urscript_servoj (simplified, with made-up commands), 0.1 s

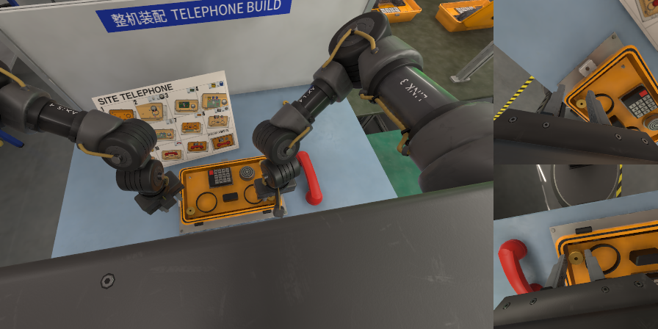R joints 81 8 -129 122 -59 -29 -165, 313 -125 894, 0 0 -100, -7 100 0, 34. L joints 85 21 -125 129 -63 -26 -132, 331 180 932, 0 0 -100, 57 -82 0, 40. Torso joints 885. Base. Camera 112 -11 1560, 44 -8 -90, -17 -99 0
right: servoj([1.4130, 0.1449, -2.2495, 2.1379, -1.0297, -0.4983, -2.8780])
right: rq_move(177)
left: servoj([1.4756, 0.3621, -2.1743, 2.2469, -1.0993, -0.4557, -2.3106])
left: rq_move(161)
set_torso([0.885])
set_base([0.000, 0.000, 0.0000])

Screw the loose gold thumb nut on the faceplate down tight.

right: servoj([1.4050, 0.1497, -2.2391, 2.1391, -1.0427, -0.5017, -2.7206])
right: rq_move(219)
left: servoj([1.4757, 0.3613, -2.1742, 2.2469, -1.0997, -0.4554, -2.3096])
set_base([0.000, 0.000, 0.0001])
